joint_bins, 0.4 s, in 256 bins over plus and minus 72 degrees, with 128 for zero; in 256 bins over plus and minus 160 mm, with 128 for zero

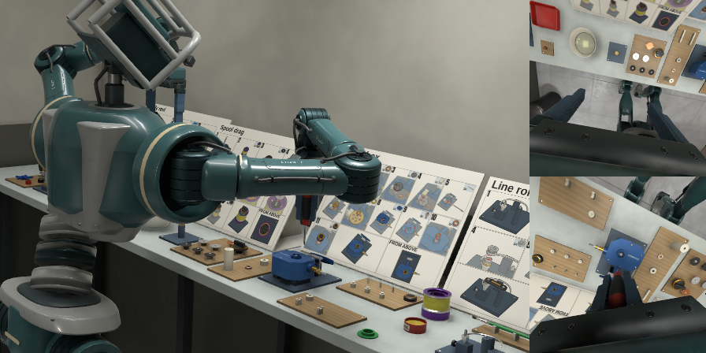R joints 89 34 -78 101 -88 101 30, 449 -121 958, 0 1 -100, -61 80 1, 20. L joints 144 62 -107 113 -54 108 -126, 330 276 1132, 0 0 -100, 0 -100 0, 110. Torso joints 331. Base. Camera -811 -1435 1416, 64 74 -20, 76 -64 5

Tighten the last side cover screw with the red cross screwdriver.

128 123 128 127 128 129 54 1 128 128 128 128 128 128 128 255 128 128 128 128
